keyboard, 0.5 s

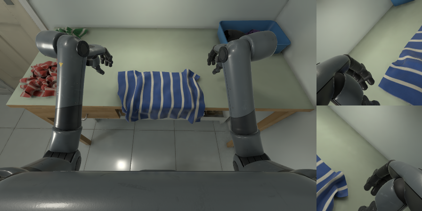R 235 448 447, -2 100 6, -12 -6 99, 32, tips 17 23 123, 26 71 125, 6 71 125, -15 71 121. L -230 458 452, 4 100 4, -39 5 -92, 31, tips 16 -23 124, 26 -71 125, 6 -71 125, -15 -71 121. Base. Head 0 60. Camera 1370, 0 87 50, 100 0 0

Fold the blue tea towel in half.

R> a20 f16 w25 k2 e17 L> d16 f20 w28 k2 q9 j1
